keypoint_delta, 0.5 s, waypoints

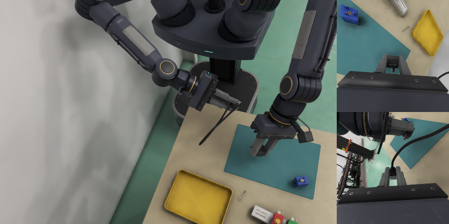R 68 703 413, 84 44 -31, -54 69 -48, 16. L 135 740 269, -36 86 -37, -90 -42 -9, 29. Camera 1648, -15 86 49, 98 18 0

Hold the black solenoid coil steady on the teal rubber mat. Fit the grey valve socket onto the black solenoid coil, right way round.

R492503498503494518526465522 L508517524459463515399451509
